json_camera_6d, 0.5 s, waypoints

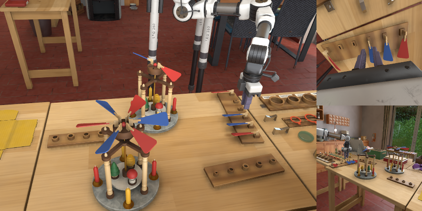R 357 -5 1071, 1 80 60, 9 60 -80, 20. Base. Camera 703, 5 -80 -59
{"arm": {"position": [0.357, -0.005, 1.071], "rotation": [0.996, -0.061, 0.063, 0.087, 0.600, -0.795], "gripper": 0.020}, "base": [0.000, 0.000, 0.000]}

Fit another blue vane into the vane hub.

{"arm": {"position": [0.365, 0.013, 1.084], "rotation": [0.994, -0.077, 0.073, 0.104, 0.595, -0.797], "gripper": 0.020}, "base": [0.000, 0.000, 0.000]}
